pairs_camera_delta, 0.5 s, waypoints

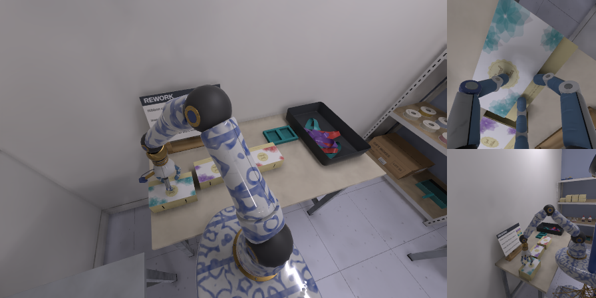R -242 150 762, 2 69 72, -29 -69 67, 48, tips 0 -33 146, 27 16 146, -27 16 146. Base. Camera 774, 0 -62 -78

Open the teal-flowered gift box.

position x=+11 y=+18 z=-26 rotation rx=-1.1 ry=+0.3 rz=-0.3 grip=+6 thumb thumb_x=+0 thumb_y=+0 thumb_z=+0 index index_x=+2 index_y=+0 index_z=+1 middle middle_x=-5 middle_y=-1 middle_z=+3 | base forward=+0 left=+0 turn_left=+0.0
